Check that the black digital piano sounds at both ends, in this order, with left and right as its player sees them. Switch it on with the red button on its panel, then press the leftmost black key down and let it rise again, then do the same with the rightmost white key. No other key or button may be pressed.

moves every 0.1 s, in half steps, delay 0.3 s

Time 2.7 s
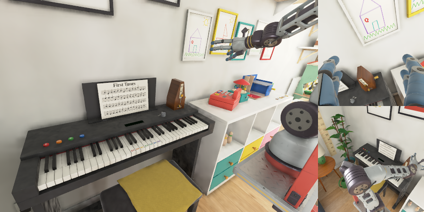C524 R589504470450534580585535538126t518426647i518574647m482574647r482426647e638446335

hold
Rt500508503i500496502m500496502r500504502
Rt500537510i500481507m500481507r500519507
Rt500569507i500458510m500458510r500542510
Rt500591489i500447508m500447508r500553508
Rt500578476i500451502m500451502r500549502
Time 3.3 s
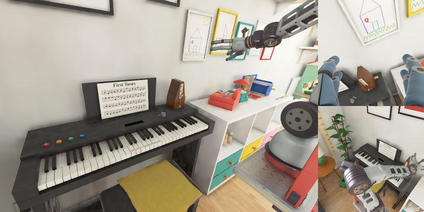C524 R589504470450534580585535538125t518431648i518572648m482572648r482428648e638446335

Rt500546478i500469499m500469499r500531499
Ri500491499m500489499r500511499
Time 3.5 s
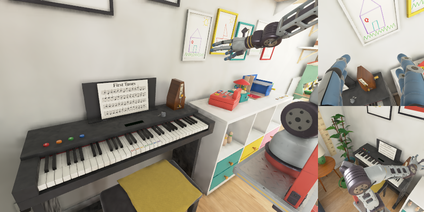C524 R589504470450534580585535538081t518461657i518557653m482557653r482443653e638446335

Rt499517487i500483498m500498499r500502499
Rt495506494i500471489m500495492r500505492
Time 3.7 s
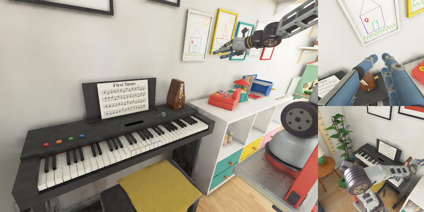C524 R589504470450534580585535538000t518518646i518527658m482525657r482475657e638446335

Rt488489501i500475473m500490474r500510474
Rt486482501i500480457m500498459r500502459
